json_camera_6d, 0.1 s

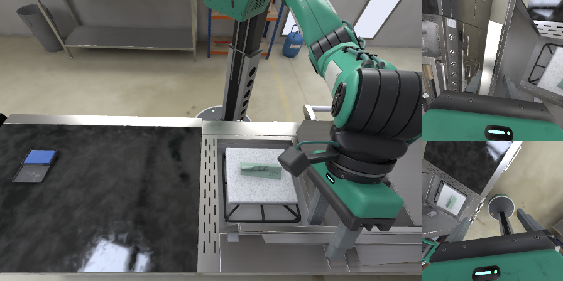R -170 -475 457, -3 58 82, -71 -59 39, 110. L 179 146 306, -3 90 44, -2 -45 90, 48. Camera 1623, 3 -58 -82
{"right": {"position": [-0.170, -0.475, 0.457], "rotation": [-0.706, 0.565, -0.428, -0.708, -0.590, 0.389], "gripper": 0.110}, "left": {"position": [0.179, 0.146, 0.306], "rotation": [-0.999, -0.019, -0.028, -0.016, -0.445, 0.895], "gripper": 0.048}}

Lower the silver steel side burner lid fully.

{"right": {"position": [-0.171, -0.475, 0.457], "rotation": [-0.706, 0.564, -0.428, -0.708, -0.589, 0.390], "gripper": 0.110}, "left": {"position": [0.179, 0.136, 0.312], "rotation": [-0.999, -0.019, -0.028, -0.016, -0.446, 0.895], "gripper": 0.048}}
